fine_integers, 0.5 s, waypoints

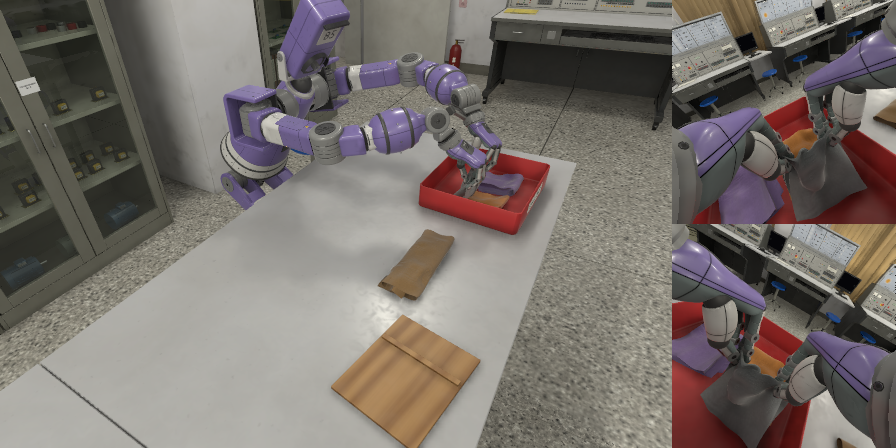R 733 -2 901, 2 16 -99, 99 14 4, 0, tips 16 36 125, 22 50 125, 4 51 126, -13 47 122. L 733 76 900, 0 -28 -96, -99 14 -4, 0, tips 12 -39 124, 22 -50 126, 4 -50 126, -13 -46 122. Base. Camera 1045 -1104 1543, -48 66 -59, 82 56 -4
73344,-206,90076,-19946,-22981,-2031,0,1637,3595,12468,2239,4982,12547,427,5107,12577,-1257,4721,12160,73302,7600,90011,19171,-22281,3138,0,1231,-3935,12385,2168,-5034,12565,447,-5004,12616,-1270,-4648,12176,0,0,0

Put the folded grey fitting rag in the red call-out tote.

77645,-291,87576,-20260,-23306,-2969,0,1760,6302,11297,1880,3256,11710,443,4335,12157,-1255,4748,12157,77602,7515,87511,19290,-22672,3989,0,1803,-6394,11342,1911,-3242,11773,487,-4085,12102,-1270,-4722,12176,-24,-21,1
